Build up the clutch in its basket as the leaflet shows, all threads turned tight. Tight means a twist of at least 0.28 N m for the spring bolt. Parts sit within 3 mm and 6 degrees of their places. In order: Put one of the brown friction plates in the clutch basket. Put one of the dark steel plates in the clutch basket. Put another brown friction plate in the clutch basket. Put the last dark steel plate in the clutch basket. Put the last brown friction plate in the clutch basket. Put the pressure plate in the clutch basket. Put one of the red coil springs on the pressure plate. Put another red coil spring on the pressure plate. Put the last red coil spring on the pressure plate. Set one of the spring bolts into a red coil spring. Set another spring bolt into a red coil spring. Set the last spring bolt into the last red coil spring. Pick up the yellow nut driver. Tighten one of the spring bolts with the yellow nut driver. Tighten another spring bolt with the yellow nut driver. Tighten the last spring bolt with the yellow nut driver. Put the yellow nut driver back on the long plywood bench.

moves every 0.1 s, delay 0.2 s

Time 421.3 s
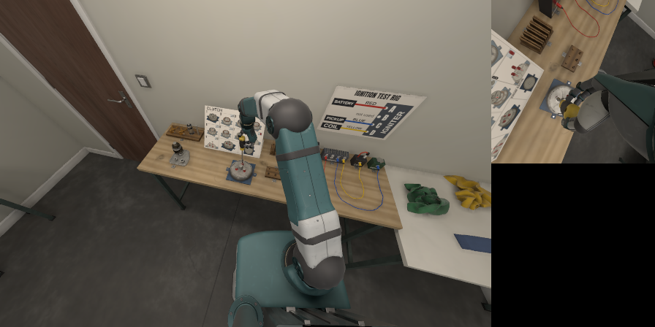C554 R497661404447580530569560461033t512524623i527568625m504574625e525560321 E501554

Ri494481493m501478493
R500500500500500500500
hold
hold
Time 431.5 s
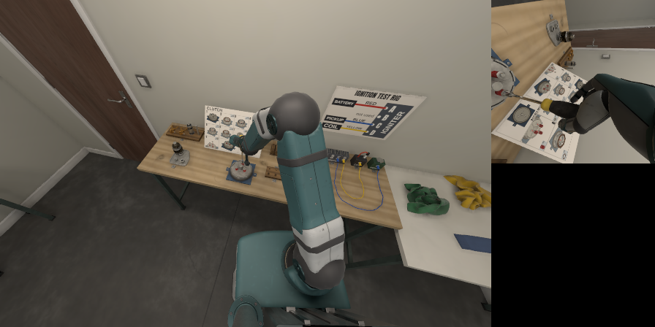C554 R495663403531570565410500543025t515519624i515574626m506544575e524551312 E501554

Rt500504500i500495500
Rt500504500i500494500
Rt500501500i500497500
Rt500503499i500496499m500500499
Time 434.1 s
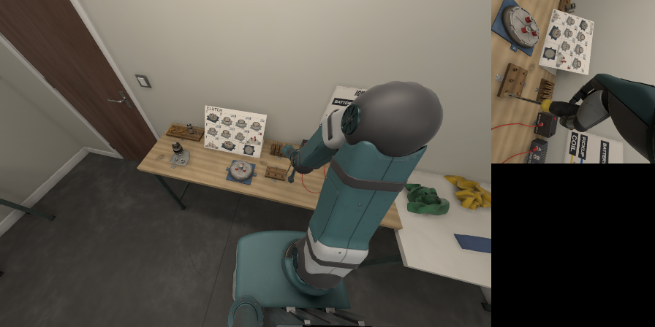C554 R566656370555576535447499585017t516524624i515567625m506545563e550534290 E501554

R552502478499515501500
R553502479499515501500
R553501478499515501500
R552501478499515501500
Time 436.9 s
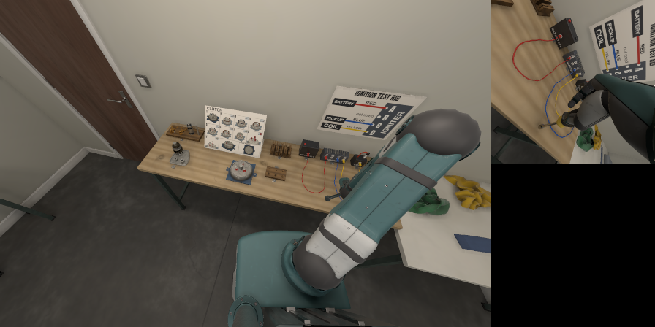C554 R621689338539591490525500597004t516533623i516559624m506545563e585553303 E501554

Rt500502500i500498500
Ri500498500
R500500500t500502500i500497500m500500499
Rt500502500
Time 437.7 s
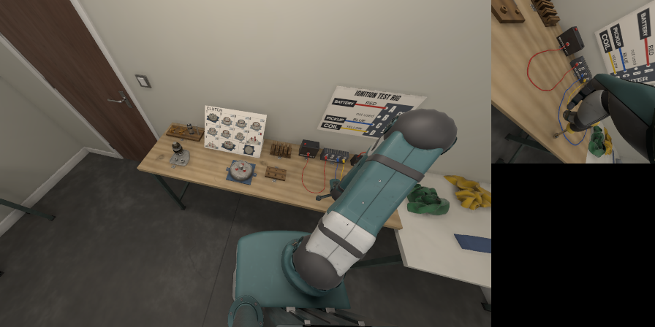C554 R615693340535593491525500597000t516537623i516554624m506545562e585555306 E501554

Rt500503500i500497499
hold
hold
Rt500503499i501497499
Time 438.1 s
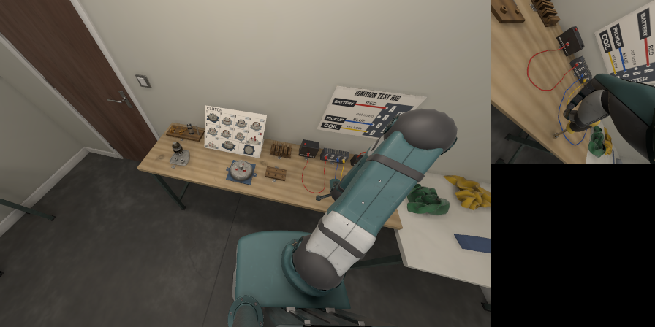C554 R616693340535593491525500597000t516539623i517552624m506545562e585555306 E501554

Rt500499501i500501501m500500501
Rm500500503
Rt500499500m500499504
Rt500505498i500495498
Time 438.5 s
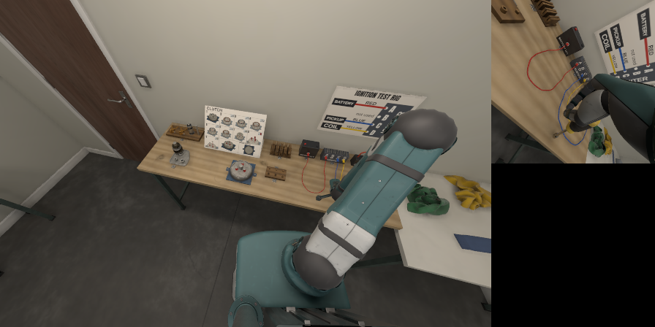C554 R616693340535593491525500597000t516539623i517553624m507545563e585555306 E501554

Ri501494498m500500499
hold
Rt500500501i500500501
Rm500500501
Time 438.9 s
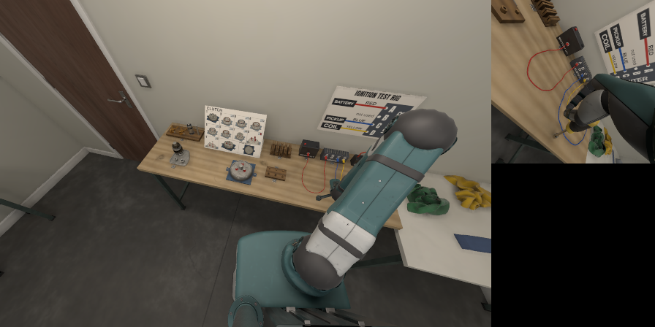C554 R616693340535593491525500597000t516540623i517551624m507544565e585555306 E501554

Ri500499500m500500503
Rt501506498i501494498
Rt500507498i501493498m500500499
Rt500503499i500497499m500500497
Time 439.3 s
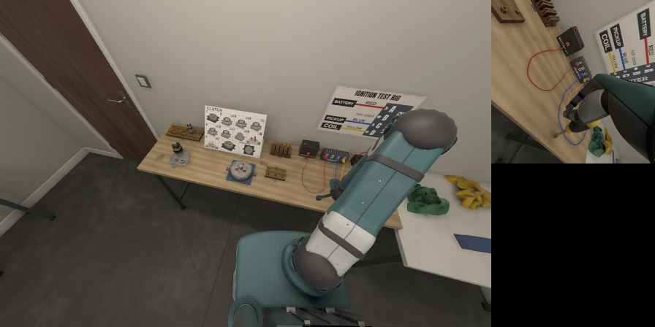C554 R616693340535593491525500597000t515539624i517552625m507544566e585555306 E501554

R499499500499499499500t500501500i500499500m500500498
R498497499498497498500t500498500i499504500m500500502
R497496499498496498500t500494500i499508500m500499508
R497496499498495498500t500493500i499510500m500499505
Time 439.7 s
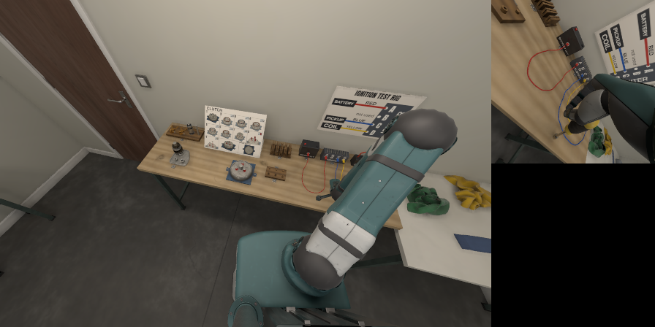C554 R615693340536593491524501597000t515539624i517552625m507544564e584555305 E501554

R497496499497495498500
R496496500497495498500m500500502
R495496500498495498500
R495496500498495498500m500500502
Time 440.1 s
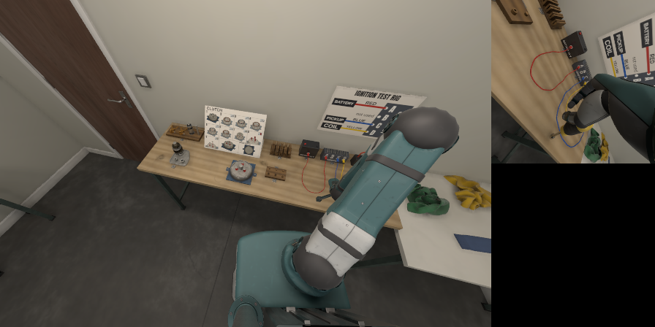C554 R614691339540591490517504598005t515532624i516561625m507543570e583553305 E501554

R497497500498496498500m500500502
hold
R500499500500500500500
hold
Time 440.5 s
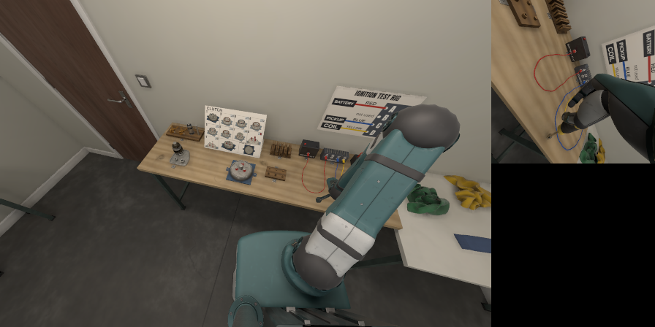C554 R613689339543590490511506599006t515532624i516562625m507543573e581552304 E501554

R500500500t500502500i500498500
Rt500503499i500496499m500500498
Rm500500497
Rt500503499m500500497
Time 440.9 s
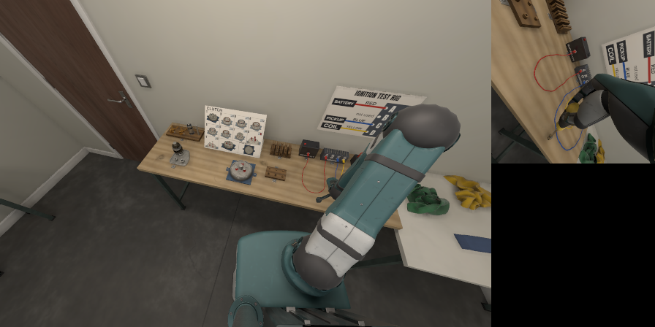C554 R613689340543590490511506599005t515532624i516562625m507543574e581552304 E501554

Rm500500497
R499501501t500503500
R496504501500499500500
R494507501500498500500m500500499
R493509501500498500500
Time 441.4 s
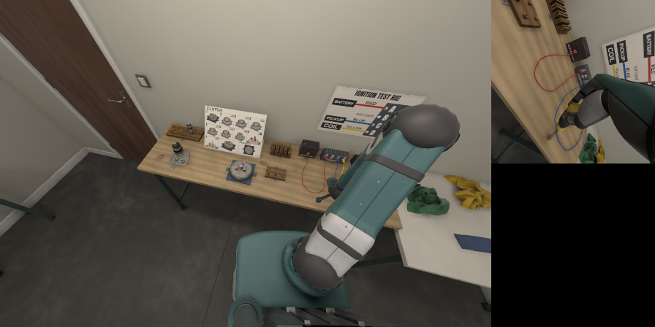C554 R612690340543590490511506599004t515533624i516561625m507544569e581552305 E501554

R492510502500498500500
R491512503500497499500
R490514503500496499500t500501500i500499500
R489515504500497500500t499500500m499500501
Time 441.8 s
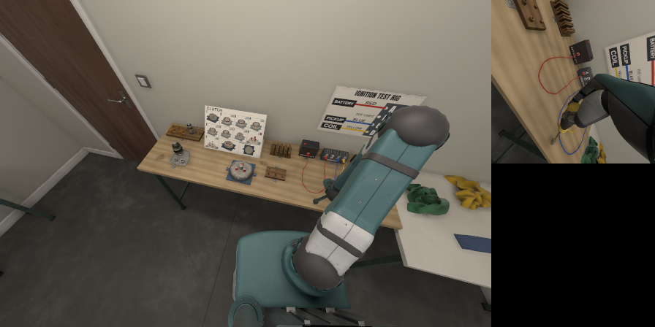C554 R609694341543590491508506600003t516534624i516560625m507544569e582556309 E501554

R489515504500497500500
R489516503500496500500m500500502
R489516503500496499500m500500502
R489517504500497499500
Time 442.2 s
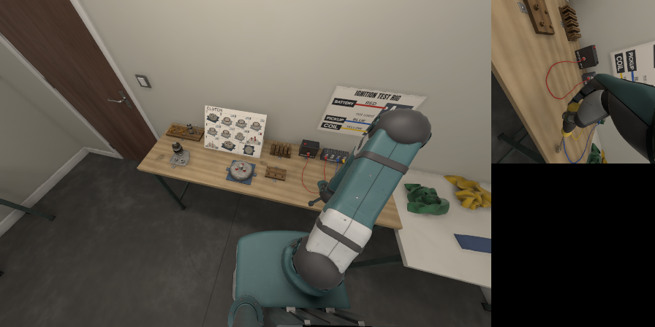C554 R605700342545589493503506600003t515534624i516560625m506544569e583562315 E501554

R490517504500497500500i500500501m500500502
R491517503500497500500
R491517502500497500500
R492517502501497499500t500499500i500499499
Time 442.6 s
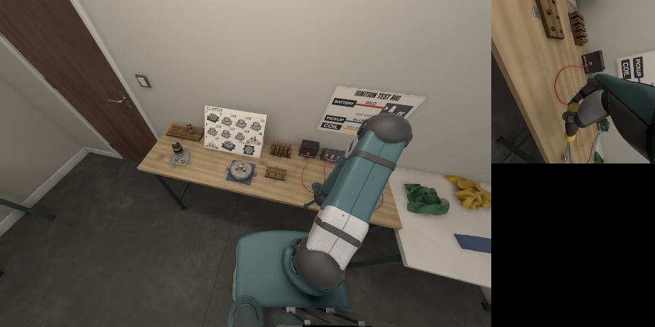C554 R601708343545589495498506600003t515534624i516561626m506543572e583570321 E501554

R493516503
R494515503500498500500
R495513502t500501500
R496512501500499500500
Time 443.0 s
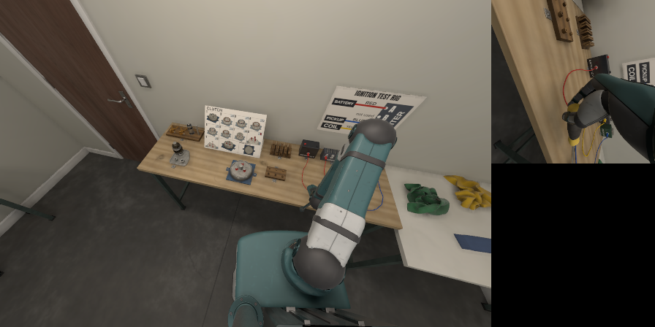C554 R598715344546589498494506600004t515533624i516560625m506544572e583578325 E501554

R496512501500499500500
R496512501500499500500
R497511501500499499500
R498510501500499499500
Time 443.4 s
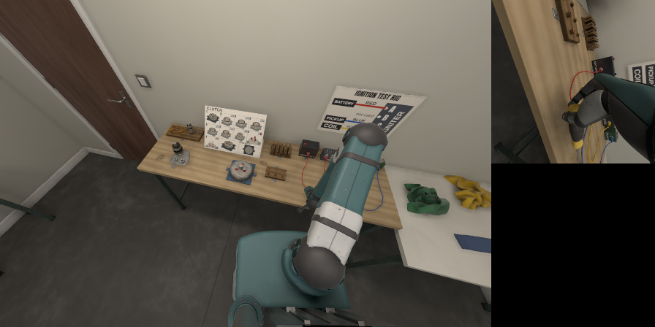C554 R596720345546589498492506600003t515533624i516560625m506544573e583583328 E501554

R498508501500499500500m500500501
R499504501
R499502500
hold
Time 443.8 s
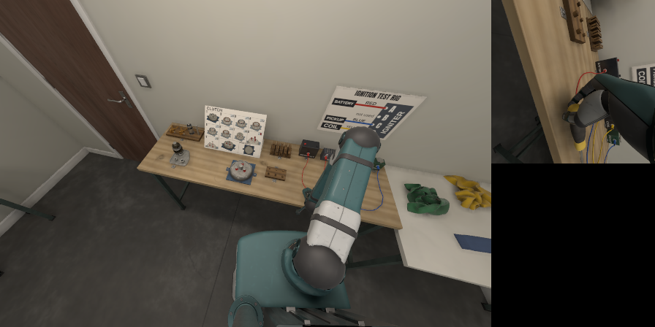C554 R595724345547588499491506599004t515534624i516560625m506544573e583587329 E501554

hold
hold
Rt500499500i500501500
Rt500491501i500508501
Rt500483501i499517501m500500501
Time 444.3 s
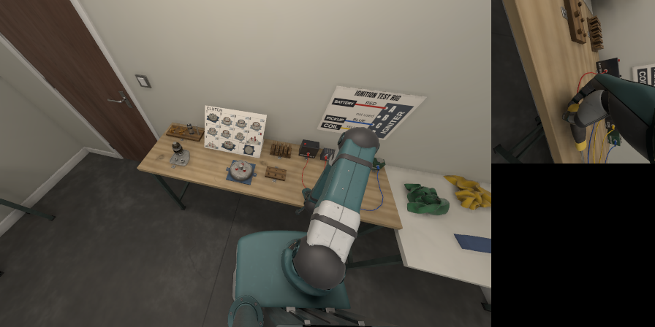C554 R595725345547588499491506599004t515533624i516560625m506544573e583587330 E501554

Rt500481500i499519500
hold
hold
hold
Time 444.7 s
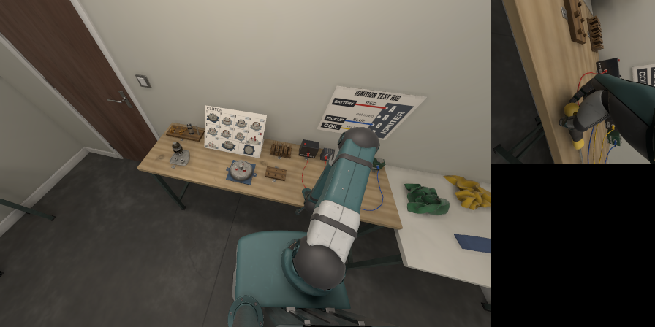C554 R595725345547588499491506599030t515516625i515578626m506544574e583587330 E501554

hold
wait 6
R498497500
R495490500500499500500
R491480500500498500500
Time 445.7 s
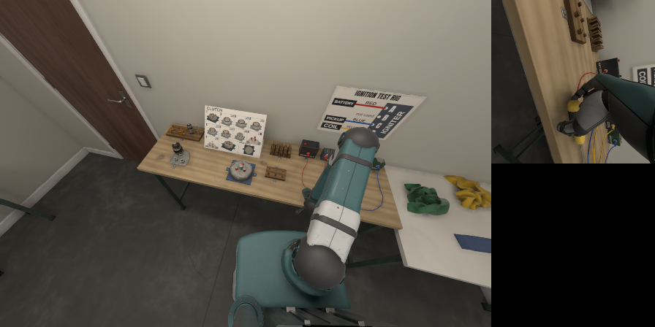C554 R595725345547588499491506599035t515512625i515582626m506544574e583587330 E501554

R488471499499497500500
R487462497497497501500
R488454495496497502500
R488450494495498502500
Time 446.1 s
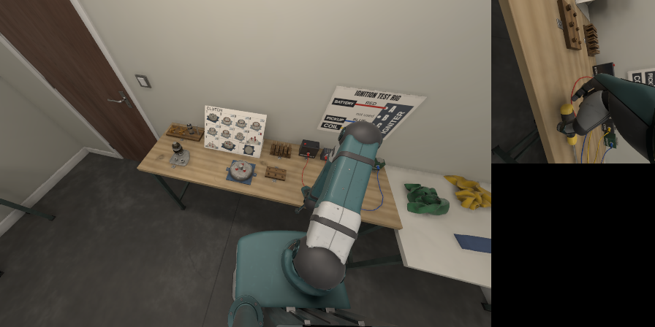C554 R591715345546589500487507599035t515512625i515582626m506544574e578574326 E501554

R489452493494498503500
R491460494495498502500
R494472496497499501500
R497484498498500501500
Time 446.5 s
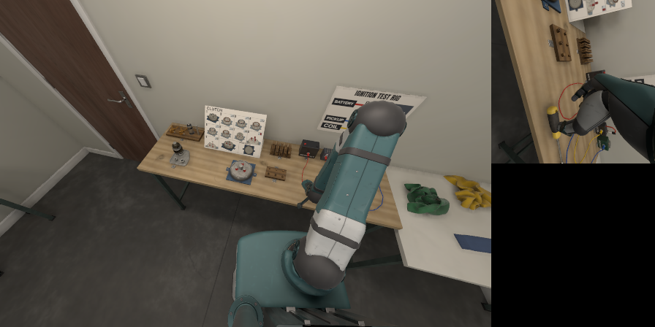C554 R586694342543590495483514598035t515512625i515582626m506544574e569552312 E501554

R499493500
R500497500
hold
hold
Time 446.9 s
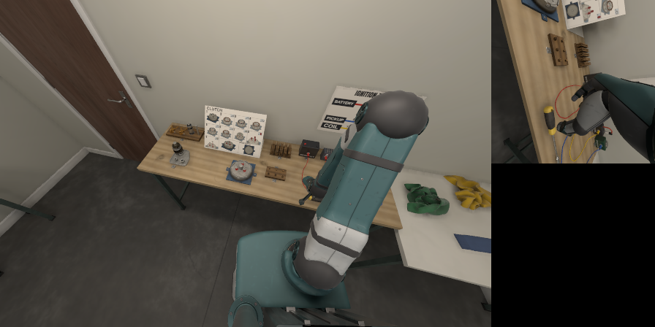C554 R584688341542590493482516597035t515512625i515582626m506544574e566547307 E501554

hold
hold
hold
hold
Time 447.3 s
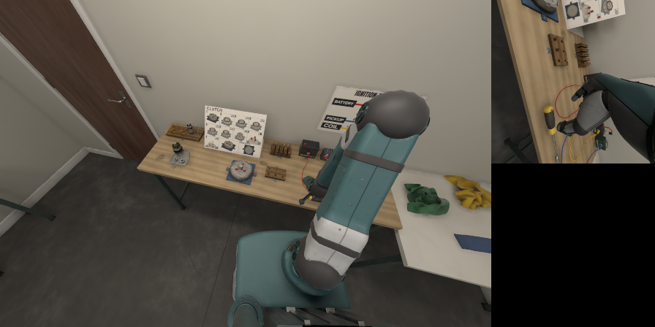C554 R585688341542590493483516597035t515512625i515582626m506544574e566547307 E501554

hold
hold
hold
hold
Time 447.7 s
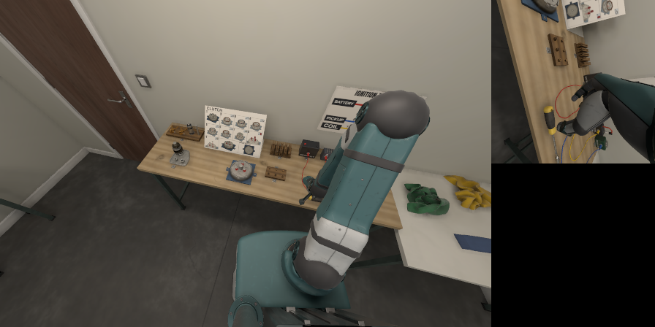C554 R585688341542590493483516597035t515512625i515582626m506544574e566547307 E501554

done
